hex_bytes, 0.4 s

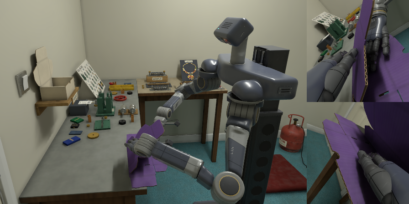R -9 704 1071, -10 96 -25, -52 -26 -81, 31, tips 55 104 74, 26 144 96, 4 155 100, -18 146 96, -40 122 85. L -59 619 898, -7 97 25, 27 26 -93, 29, tips 55 -104 74, 27 -144 97, 5 -153 102, -18 -145 98, -39 -121 88. Base. Camera 1466, 0 36 93, 100 0 0

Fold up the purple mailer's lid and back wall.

800800800800800800D668008008008008008008007F381180080080080080080083580B828800800800AD78228157FC800800800800800800800800800800800800800800800
